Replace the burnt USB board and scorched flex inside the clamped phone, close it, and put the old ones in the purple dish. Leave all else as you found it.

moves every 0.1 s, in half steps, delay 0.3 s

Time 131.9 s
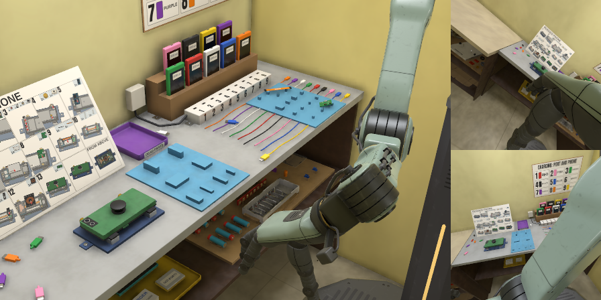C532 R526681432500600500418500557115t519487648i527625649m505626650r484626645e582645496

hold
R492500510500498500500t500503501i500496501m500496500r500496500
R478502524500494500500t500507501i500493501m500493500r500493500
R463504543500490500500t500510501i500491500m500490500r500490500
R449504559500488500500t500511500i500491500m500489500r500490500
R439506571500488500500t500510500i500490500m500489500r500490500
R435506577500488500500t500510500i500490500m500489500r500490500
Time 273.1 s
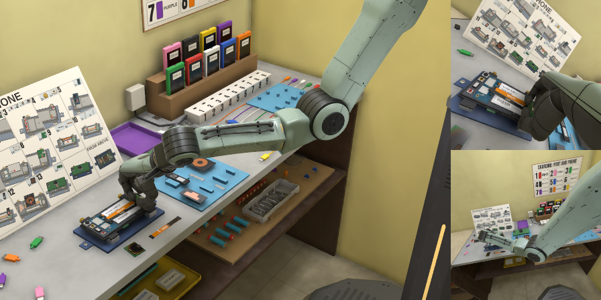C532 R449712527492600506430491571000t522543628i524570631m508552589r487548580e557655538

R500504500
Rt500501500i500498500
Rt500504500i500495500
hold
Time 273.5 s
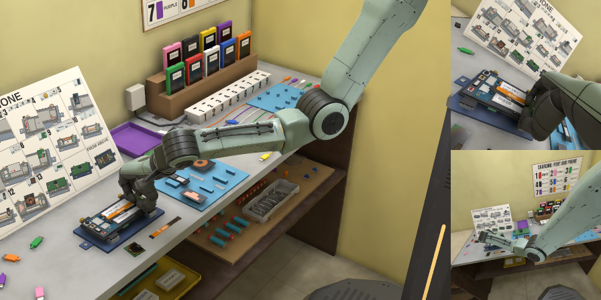C532 R449713527492600506430491571000t522543628i524570630m508552589r487548580e557655538

Rt500504500i500495500
Rt500499500i500499500
Rt501502499i501498499m500500499r500500498
Rt501503498i501496498m500500496r500500496
hold
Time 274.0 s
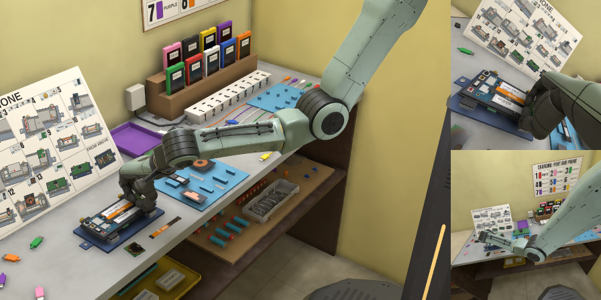C532 R449713527492600505430491571000t522545629i525567631m508552589r487548580e557655538

Rt500504498m500500496r500500496
R500500498m500500496r500500497
R500496498r500500497
R500492500t501504498m500500496r500501497
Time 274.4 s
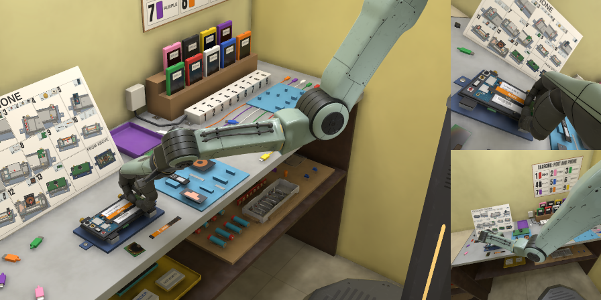C532 R449713527492600505430491571000t522545628i525567630m508552586r487548576e557655538

R500488500
R502486500m500500496r500501497
R500486500
R500492500m500501497r500501497
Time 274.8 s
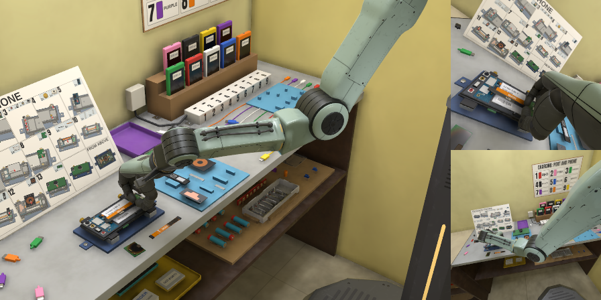C532 R449711527492600505430491571000t522545628i525567631m508552580r487549572e557655538

hold
hold
R504504506504500496500m500501499r500501499
R508508508506498492500
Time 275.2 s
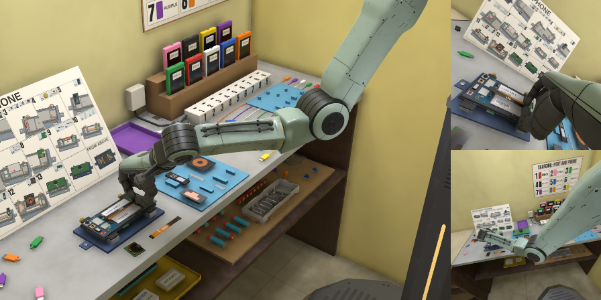C532 R449709527492600505430491571000t522545628i525567631m508553577r487550568e557655538

R506510506506498494500
R504512504
hold
hold
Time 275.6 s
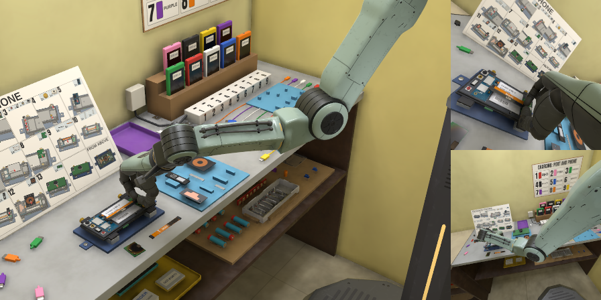C532 R450711529496600509429491570000t522545628i525567631m508554576r487551568e557654538

hold
R500502500502500498500
R500504500
R500502500502498498500
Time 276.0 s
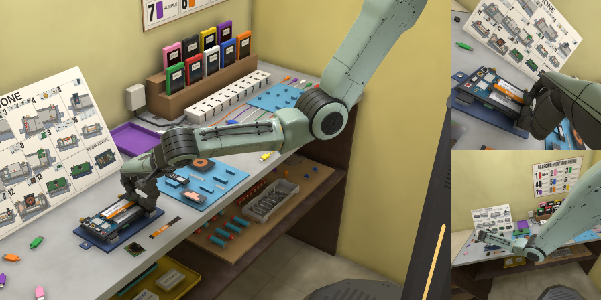C532 R450712529496600509429491570000t523545628i525567631m508554576r487551567e557654538

R500502500502498498500
hold
hold
R500502502502498498500
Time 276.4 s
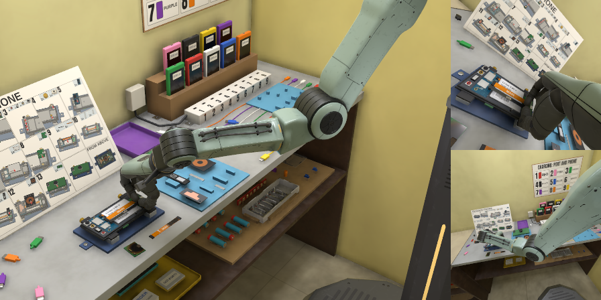C532 R451712529498599511429491569000t523545628i525567631m508554576r487551567e556654538

R500504502t500503499
Rt500501500i500499500
Rt500499500i500501500
hold
Ri500502501
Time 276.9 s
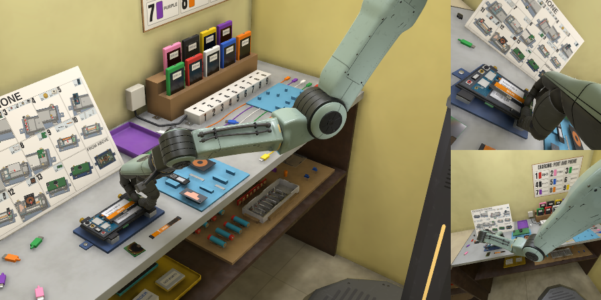C532 R450712529498599512428491569000t523545628i525567630m508554576r487551567e556654537

Rt500498500i500503501
Rt500498500i499504501
R500502500i499505501
hold
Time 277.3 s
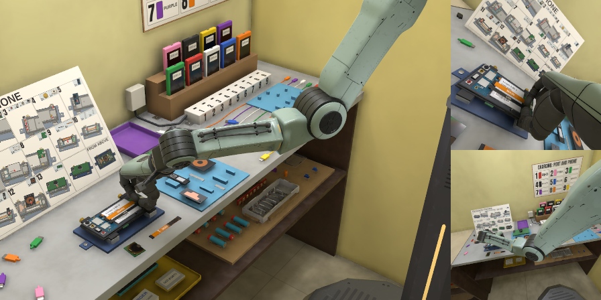C532 R451713529498599512428491569000t523544628i525567630m508554576r487551567e556654537

Ri499504502
hold
R500500502
R500496502
R500494502i500503502
R500492500i500501501
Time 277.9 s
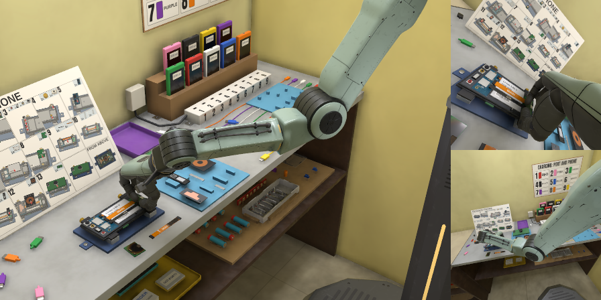C532 R451713529498599512428491569001t522542628i524570630m508554576r487551567e556654537

R500488500i500499499m500499505r500498505
R500486498m500498509r500499506
Rm500498509r500499506
R500498500m500500504r500499507
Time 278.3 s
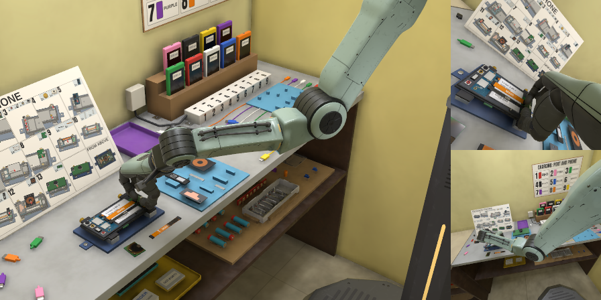C532 R451711529499599512428491569003t522542628i524573632m508554576r487551568e556654538

Rm500500503
Rm500500503r500499504
R498500500t500499500m500500503
R488500494498500502500m500500503r500500501
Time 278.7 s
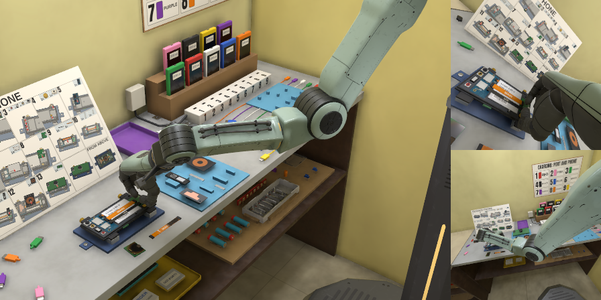C532 R451710529499599512428491569001t522542628i524572631m508552585r487549577e556654537

R476500486496502506500m500501502r500500501
R466498480496502506500
R462500479496502506500
R466500480496502506500
